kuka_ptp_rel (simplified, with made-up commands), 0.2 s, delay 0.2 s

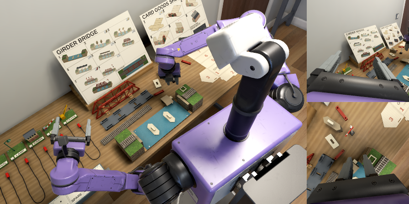R joints 116 23 63 99 73 97 76, 496 -94 113, 9 -21 -97, -60 -79 12, 32. L joints 21 0 -125 138 22 129 -101, 428 382 283, 90 -43 -9, -43 -83 -36, 94. Torso joints 738. Base. Camera -116 315 964, 53 -25 -81, -54 -84 -9

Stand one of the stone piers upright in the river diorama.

R: PTP_REL {A1 -2.46, A2 0.78, A3 1.57, A4 -3.04, A5 3.36, A6 0.80, A7 2.86}
R: GRIP(51.8)
L: PTP_REL {A1 0.01, A2 0.02, A3 0.04, A4 -0.06, A5 0.03, A6 0.00, A7 -0.03}
